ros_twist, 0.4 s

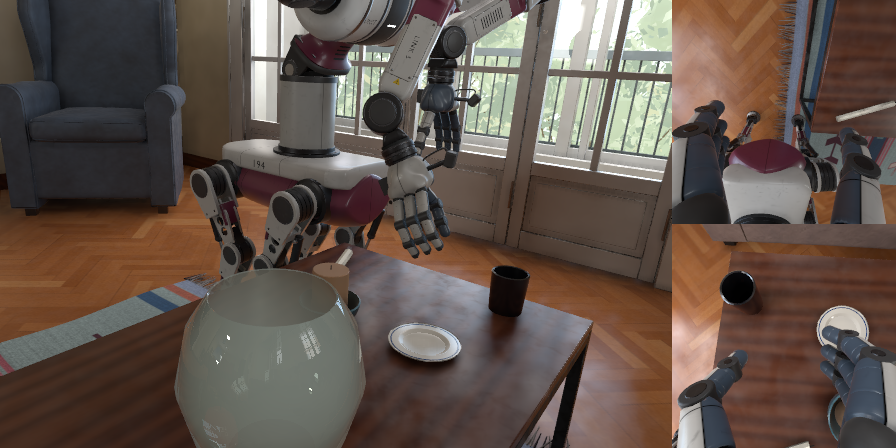R 628 -323 141, 49 9 -87, 17 -99 0, 85, tips 0 -52 145, 23 51 147, 0 51 147, -23 51 147. L 460 -35 248, 0 0 -100, 0 -100 0, 126, tips 0 76 145, 23 -74 147, 0 -74 147, -23 -74 147. Camera 1004 -1090 424, -59 75 -31, 78 63 5

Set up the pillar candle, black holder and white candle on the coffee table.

right_twist: {linear: {x: 0.149, y: 0.165, z: -0.014}, angular: {x: -0.01, y: -0.01, z: -0.24}}
right_gripper: {position: 0.091}
right_thumb: {thumb_x: 0.000, thumb_y: -0.006, thumb_z: 0.000}
right_index: {index_x: 0.000, index_y: 0.005, index_z: 0.000}
right_middle: {middle_x: 0.000, middle_y: 0.005, middle_z: 0.000}
right_ring: {ring_x: 0.000, ring_y: 0.005, ring_z: 0.000}
left_twist: {linear: {x: 0.000, y: 0.000, z: 0.000}, angular: {x: 0.00, y: 0.00, z: 0.00}}
left_gripper: {position: 0.126}
left_thumb: {thumb_x: 0.000, thumb_y: 0.000, thumb_z: 0.000}
left_index: {index_x: 0.000, index_y: 0.000, index_z: 0.000}
left_middle: {middle_x: 0.000, middle_y: 0.000, middle_z: 0.000}
left_ring: {ring_x: 0.000, ring_y: 0.000, ring_z: 0.000}
